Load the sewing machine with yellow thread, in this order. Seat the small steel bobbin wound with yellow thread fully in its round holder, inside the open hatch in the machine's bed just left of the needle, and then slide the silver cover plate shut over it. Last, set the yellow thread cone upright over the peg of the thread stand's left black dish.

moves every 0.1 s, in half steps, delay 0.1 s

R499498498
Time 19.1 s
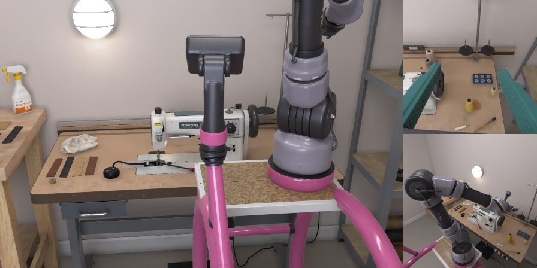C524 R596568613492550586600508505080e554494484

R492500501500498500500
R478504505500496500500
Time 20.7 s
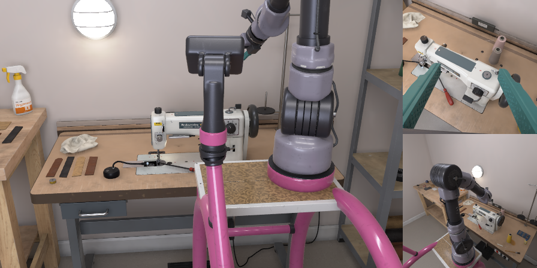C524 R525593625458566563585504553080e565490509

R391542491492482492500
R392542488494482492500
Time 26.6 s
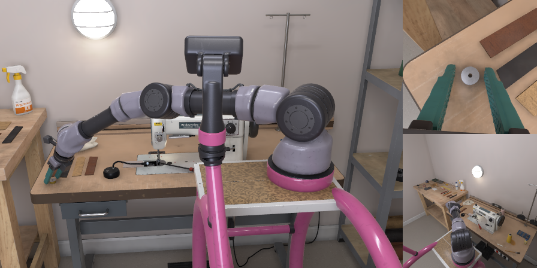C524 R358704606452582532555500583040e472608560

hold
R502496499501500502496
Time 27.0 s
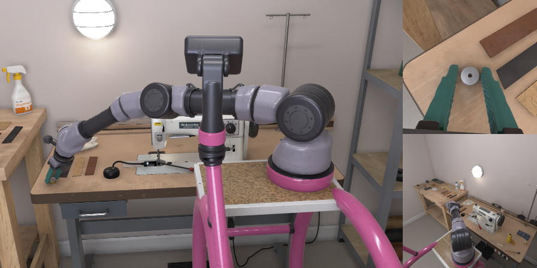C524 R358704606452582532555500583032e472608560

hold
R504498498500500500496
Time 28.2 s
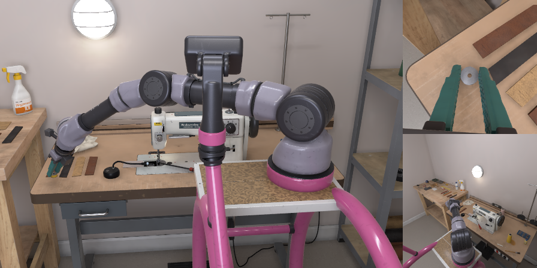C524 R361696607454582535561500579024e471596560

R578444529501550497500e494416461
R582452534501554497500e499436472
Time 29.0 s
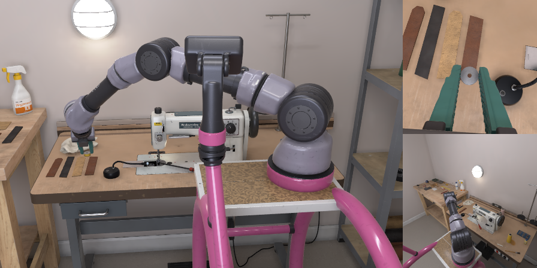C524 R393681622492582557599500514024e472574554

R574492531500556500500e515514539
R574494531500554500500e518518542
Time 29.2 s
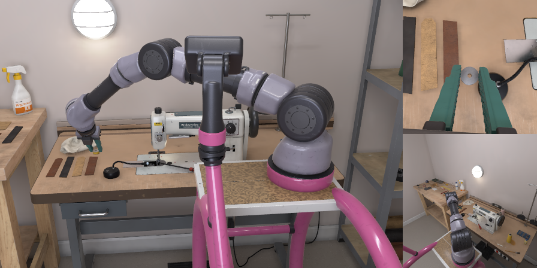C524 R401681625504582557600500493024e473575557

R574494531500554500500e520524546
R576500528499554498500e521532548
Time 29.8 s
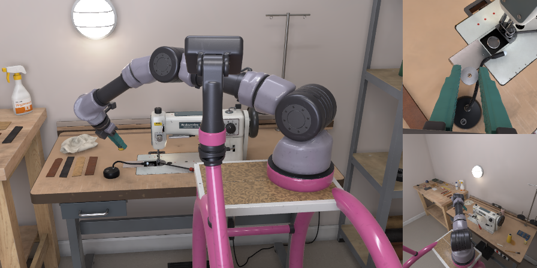C524 R422682634534582546581500441024e479584572

R558526518500542500500e519552533
R545520513500534500500e515544524
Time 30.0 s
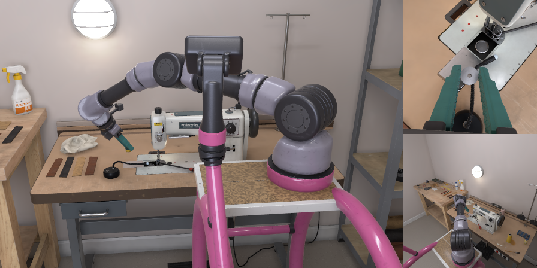C524 R431686638543582537565500424024e481590576

R530512509500522500500
R517504504500512500500
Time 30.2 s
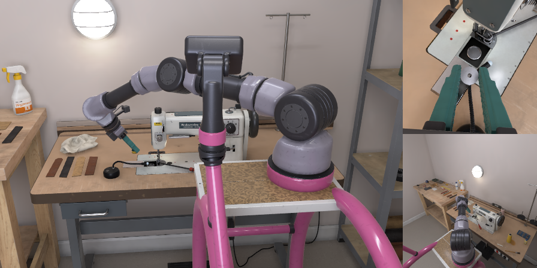C524 R436688640548582531554500416024e483595579

hold
hold
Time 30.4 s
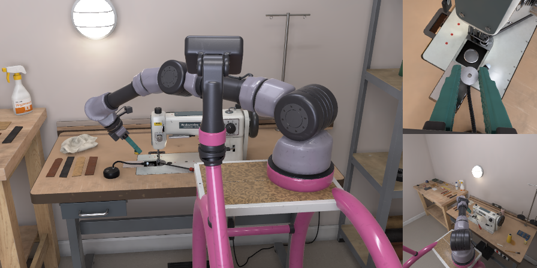C524 R438689640550582529550500413024e484596579

hold
R509504505500494500500
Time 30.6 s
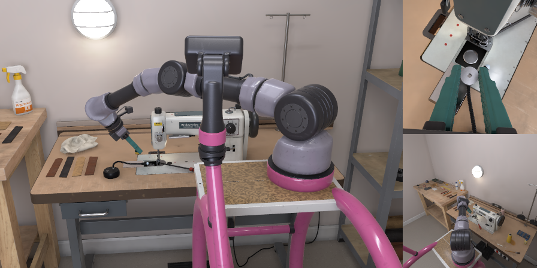C524 R438689640550582528550500413024e484596579

R517510510500488500500
R529516518500478500500
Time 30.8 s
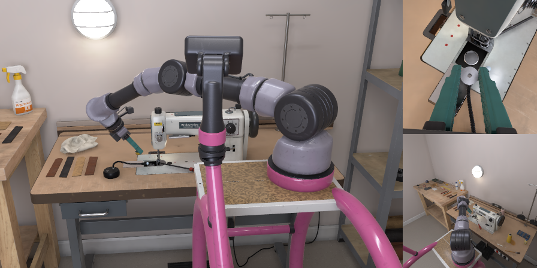C524 R439690641549582530552500415024e484596580

R536522522500472500500
R534530518500476500500
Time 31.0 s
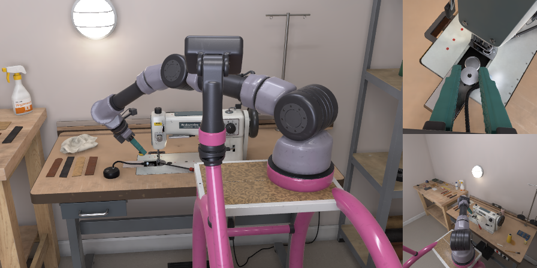C524 R442692643547582533557500418024e486592582

R527534512501484502500
R520536506501492502500
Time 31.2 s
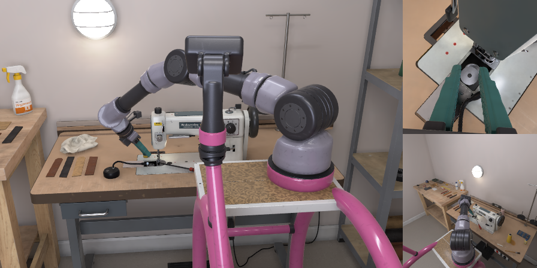C524 R446697645543582538566500425024e488589584

R514532503
R511526500
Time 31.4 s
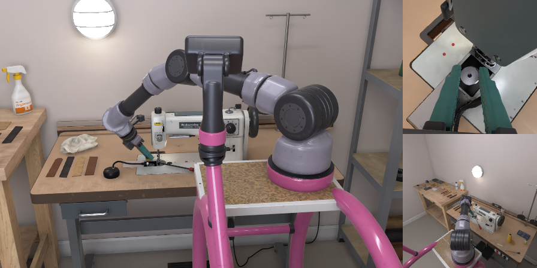C524 R448701646542582539567500426024e489589585

R508518499
R506510498
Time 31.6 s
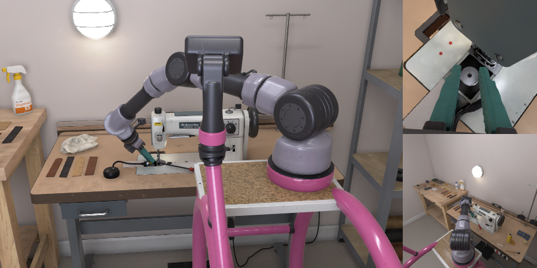C524 R449703646542582539567500426024e490591586

R504506498
hold
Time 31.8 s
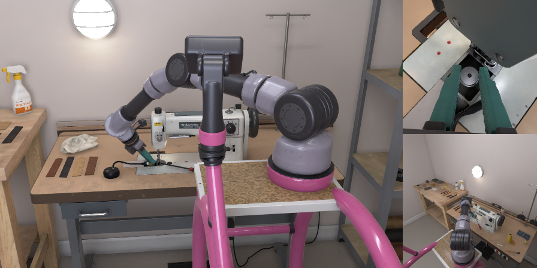C524 R449705646542582539567500426024e490592586

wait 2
R501500497
R501506497
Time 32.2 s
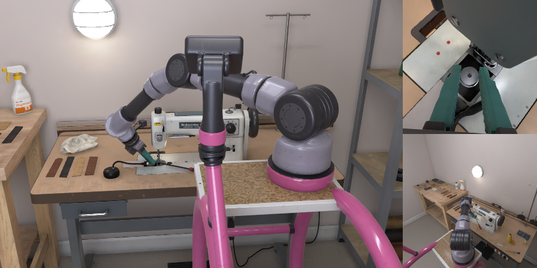C524 R449705646542582539567500426024e490592586

R501508497
R499506498
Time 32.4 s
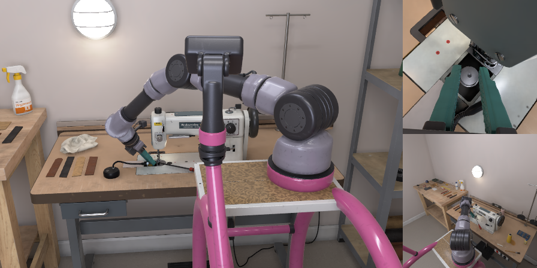C524 R449706646542582539567500426024e490593586

R499502498
hold
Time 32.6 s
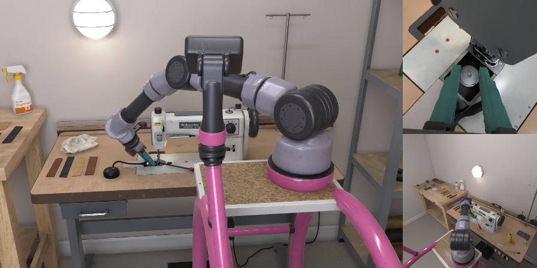C524 R449707646542582539567500426024e489594586

R502498499
hold
R502498499500500500510
R502498499500500500505
hold
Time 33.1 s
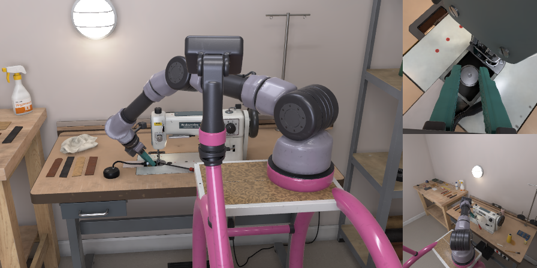C524 R449707646542582539567500426024e489594586

hold
hold
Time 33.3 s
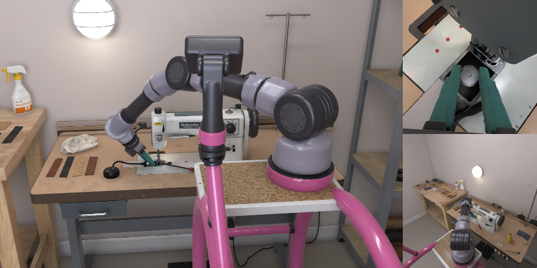C524 R449707646542582539567500426024e489594586

hold
hold
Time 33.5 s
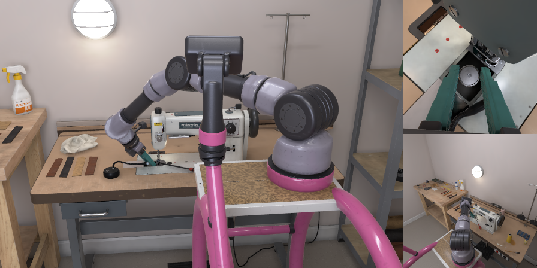C524 R449707646542582539567500426029e489594586

R502494499
R499490498
R496480500
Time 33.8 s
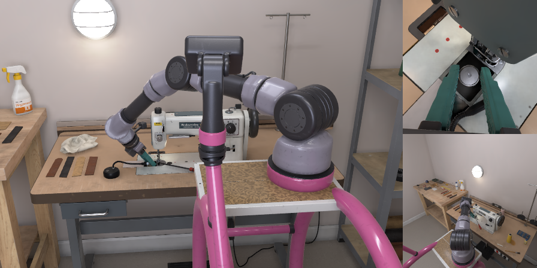C524 R449707646542582539567500426029e489594586

R491472500
R486466502
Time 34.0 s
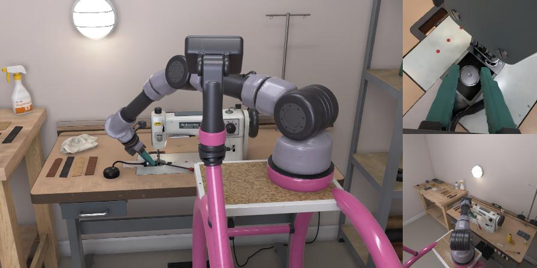C524 R449706646542582539567500426029e489593586

R479464502500498500471
R472470506500494500500
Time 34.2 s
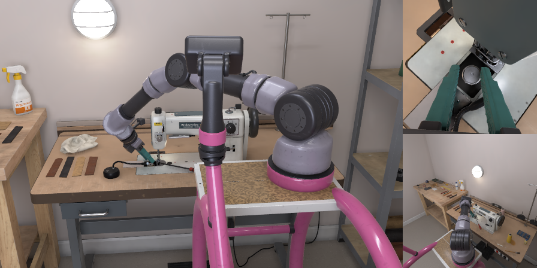C524 R447702646542582539567500426029e489592585

R466478506500492500500
R462490503500488500500
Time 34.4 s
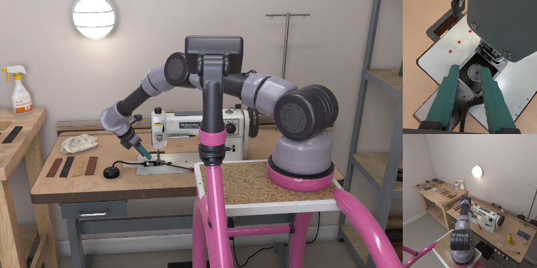C524 R444699647541582539569500428027e488591584

R460500502502486499500
R465512500502490499500
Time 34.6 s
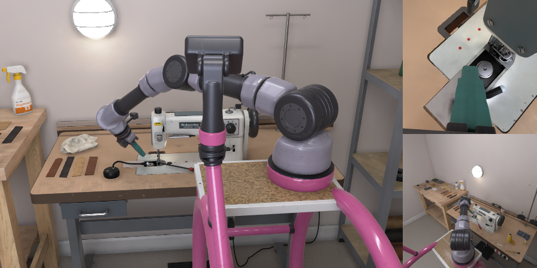C524 R440698648540582541572500430000e487594583

R471516499
R481514497
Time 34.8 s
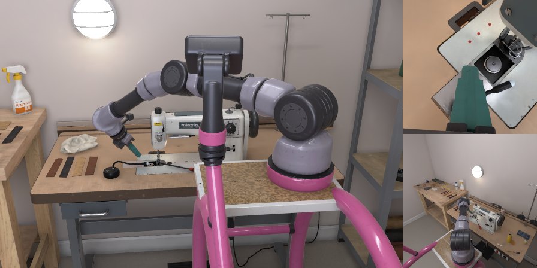C524 R436699648539582543575500433000e485598581

R490510498
R496504500
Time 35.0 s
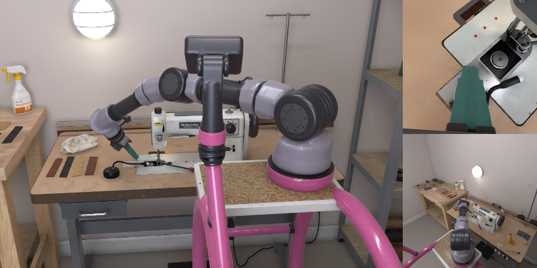C524 R433701648538582543575500434000e484603580

hold
hold
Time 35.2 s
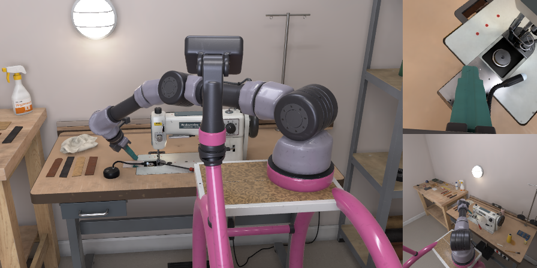C524 R433702648538582543575500434000e484605579

hold
R502502499
R502508499
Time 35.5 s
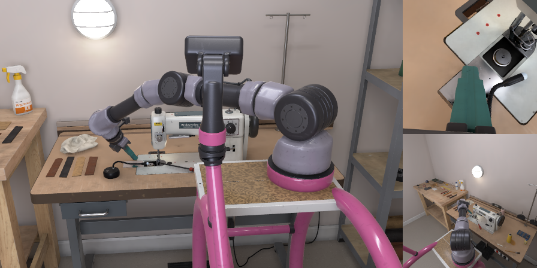C524 R433702648538582543575500434000e484605579

R501514497
R503516497
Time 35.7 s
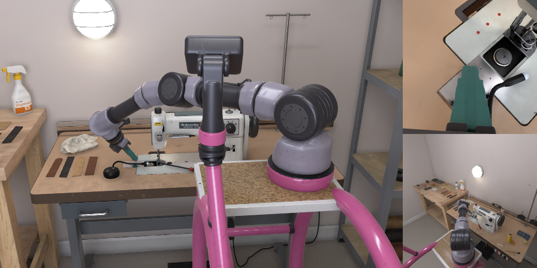C524 R433703648538582543575500434000e484606579

R510510498
R520506500
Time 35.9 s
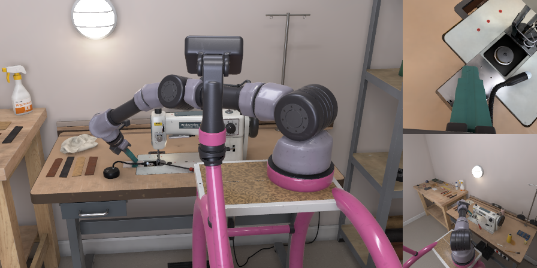C524 R433705648538582543575500434000e483608578

R533506501
R540506502
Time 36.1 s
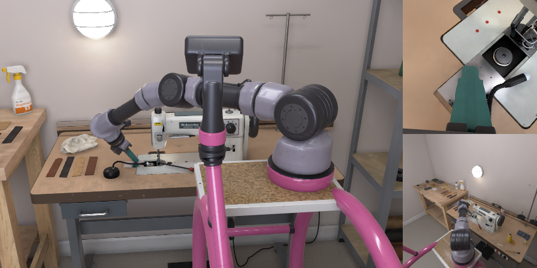C524 R433705648538582544575500434000e484606579

R543506503
R543506503
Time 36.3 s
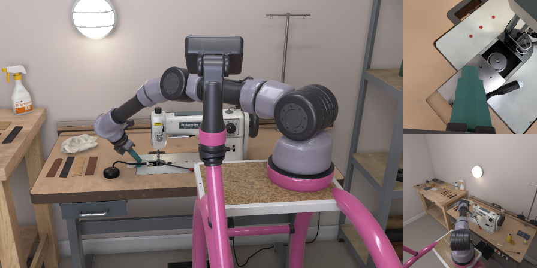C524 R438705648538582544575501434000e486601582

R543506503
R540506502
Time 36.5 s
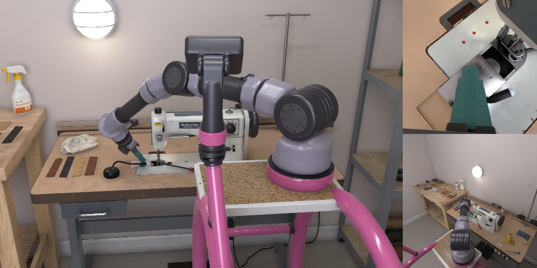C524 R442705649538582544575500434000e487597584

R534506503
R527506501
